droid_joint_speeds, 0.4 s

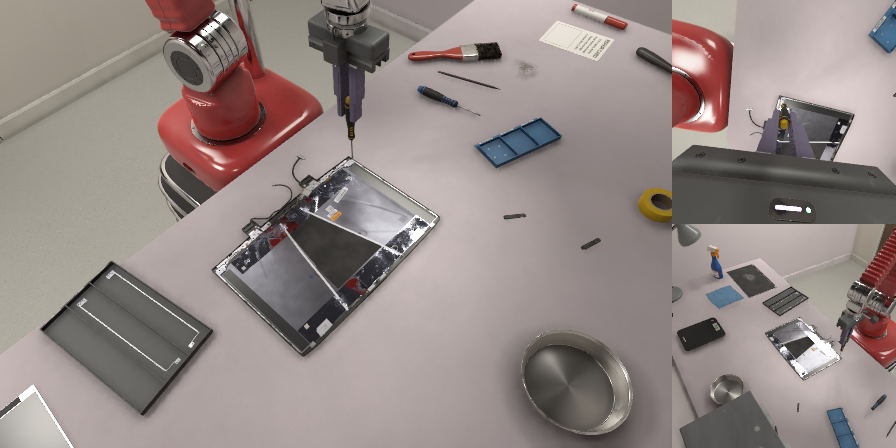R joints -13 -12 129 -2 63 100, 345 68 143, 0 -3 -100, 100 7 0, 17. Camera 797 -412 720, -43 39 -82, 74 67 -6

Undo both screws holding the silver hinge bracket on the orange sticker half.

[0.01, 0.04, -0.03, 0.02, 0.05, 1.77, 0.94]
